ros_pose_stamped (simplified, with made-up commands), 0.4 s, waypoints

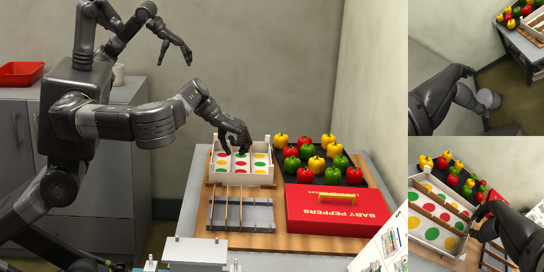R 515 -141 920, 11 1 -99, 99 -6 11, 22, tips 15 29 124, 23 65 126, 7 66 125, -10 41 66, -21 38 59. L 324 432 1051, 0 0 -100, -100 0 0, 96, tips 15 12 123, 21 -106 124, 4 -106 125, -13 -107 122, -28 -104 102. Base. Camera 368 -1514 1517, 4 93 -37, 100 -4 1
right_pose: {position: {x: 0.5149, y: -0.1412, z: 0.9203}, orientation: {x: 0.727, y: 0.685, z: 0.044, w: 0.031}}
right_gripper: {position: 0.0218}
right_thumb: {thumb_x: 0.0152, thumb_y: 0.0287, thumb_z: 0.1241}
right_index: {index_x: 0.0235, index_y: 0.0654, index_z: 0.1255}
right_middle: {middle_x: 0.0065, middle_y: 0.0656, middle_z: 0.1250}
right_ring: {ring_x: -0.0100, ring_y: 0.0406, ring_z: 0.0656}
right_little: {little_x: -0.0214, little_y: 0.0382, little_z: 0.0589}
left_pose: {position: {x: 0.3238, y: 0.4320, z: 1.0507}, orientation: {x: 0.707, y: -0.707, z: 0.000, w: 0.002}}
left_gripper: {position: 0.0960}
left_thumb: {thumb_x: 0.0150, thumb_y: 0.0120, thumb_z: 0.1231}
left_index: {index_x: 0.0211, index_y: -0.1057, index_z: 0.1242}
left_middle: {middle_x: 0.0040, middle_y: -0.1062, middle_z: 0.1253}
left_ring: {ring_x: -0.0126, ring_y: -0.1069, ring_z: 0.1215}
left_little: {little_x: -0.0282, little_y: -0.1044, little_z: 0.1022}
base: {forward: 0.0000, left: 0.0000, turn_left: 0.000}

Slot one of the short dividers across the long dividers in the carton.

right_pose: {position: {x: 0.5154, y: -0.2968, z: 0.9164}, orientation: {x: 0.729, y: 0.683, z: 0.032, w: 0.034}}
right_gripper: {position: 0.0221}
right_thumb: {thumb_x: 0.0153, thumb_y: 0.0288, thumb_z: 0.1241}
right_index: {index_x: 0.0235, index_y: 0.0654, index_z: 0.1256}
right_middle: {middle_x: 0.0065, middle_y: 0.0656, middle_z: 0.1249}
right_ring: {ring_x: -0.0102, ring_y: 0.0403, ring_z: 0.0654}
right_little: {little_x: -0.0209, little_y: 0.0380, little_z: 0.0585}
left_pose: {position: {x: 0.3233, y: 0.4322, z: 1.0510}, orientation: {x: 0.707, y: -0.707, z: 0.000, w: 0.002}}
